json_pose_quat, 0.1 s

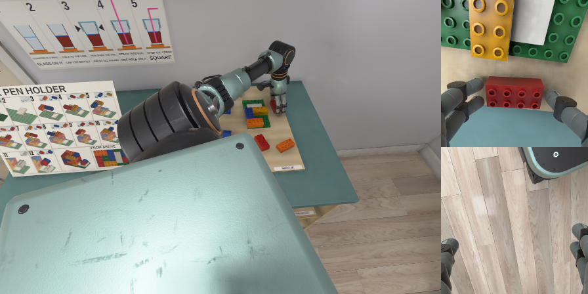R 249 -332 608, 0 0 -100, 34 94 0, 126, tips 0 -75 146, 12 74 147, -12 74 147. L 514 603 832, 15 -3 -99, 18 98 0, 71, tips 0 45 145, 12 -43 146, -12 -43 147. Base. Head 71 55. Camera 76 69 1452, 19 53 -82, 94 -33 0
{"right": {"position": [0.249, -0.332, 0.608], "rotation": [0.001, -0.175, -0.985, 0.000], "gripper": 0.126, "thumb": [0.000, -0.075, 0.146], "index": [0.012, 0.074, 0.147], "middle": [-0.012, 0.074, 0.147]}, "left": {"position": [0.514, 0.603, 0.832], "rotation": [0.077, 0.088, 0.993, -0.009], "gripper": 0.071, "thumb": [0.000, 0.045, 0.145], "index": [0.012, -0.043, 0.146], "middle": [-0.012, -0.043, 0.147]}, "base": [0.000, 0.000, 0.000], "head": [1.235, 0.968]}

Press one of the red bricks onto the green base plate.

{"left": {"position": [0.513, 0.603, 0.850], "rotation": [0.077, 0.083, 0.994, -0.009], "gripper": 0.065, "thumb": [0.000, 0.040, 0.145], "index": [0.012, -0.039, 0.146], "middle": [-0.012, -0.039, 0.147]}}
